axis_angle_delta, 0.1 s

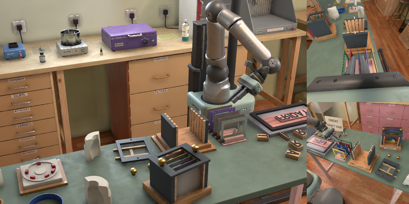R 427 -146 176, 0 -81 -59, -100 0 0, 14. Base. Camera 1772 -1044 934, -84 33 -44, 37 93 -1

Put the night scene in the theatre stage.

position: 0.1 -0.4 -0.8; rotation: 0.39 0.92 0.00 0.5
